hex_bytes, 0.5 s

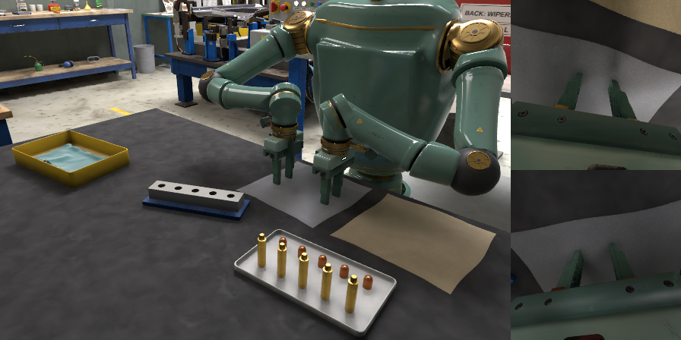R 73 472 932, 0 100 -1, 68 1 73, 40. L 185 473 829, 0 100 0, -68 0 -74, 41. Base. Camera 486, 0 44 90, 100 0 0

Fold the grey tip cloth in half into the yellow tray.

7FD7FB8077F68007FEB1E7FB7FD7FB801803806B2B800800800
